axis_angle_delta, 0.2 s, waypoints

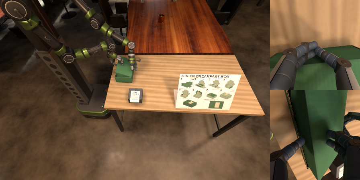R 475 11 921, 43 0 -90, 90 0 43, 46, tips 0 -31 145, 12 32 147, -12 33 147. L 626 3 863, 16 -6 -98, -17 -98 3, 0, tips 0 6 143, 12 -3 146, -12 -5 146. Base. Camera 809 -881 1817, -13 55 -82, 99 12 -7

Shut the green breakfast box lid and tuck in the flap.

right position: -2.0 0.0 -0.7; rotation: -0.29 0.96 0.00 1.1; gripper: 2.7; thumb: 0.0 0.4 -0.1; index: 0.0 -0.5 -0.1; middle: 0.0 -0.7 -0.1
left position: 0.0 0.0 0.1; rotation: -0.14 -0.96 0.25 0.2; thumb: 0.0 0.0 0.1; index: 0.0 0.0 0.0; middle: 0.0 0.0 0.0
base: 0.0 0.0 0.0
